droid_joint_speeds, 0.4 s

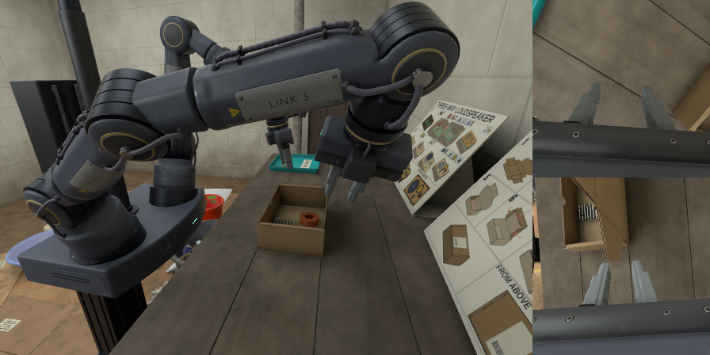R joints 6 56 27 27 -13 110 -76, 603 -178 1045, -20 47 -86, 97 0 -22, 26. L joints -58 25 -63 109 -3 46 26, 443 234 954, 19 9 -98, 45 -89 1, 50. Torso joints 460. Base. Camera 582 -580 1219, -23 90 -36, 97 24 -3

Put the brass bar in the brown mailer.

[0.00, 0.00, 0.00, -0.01, 0.00, 0.01, 0.00, 0.76, 0.40, -0.18, -0.29, 0.00, -0.05, -0.05, -0.15, 0.55, -0.001, 0.000, 0.000, 0.000]
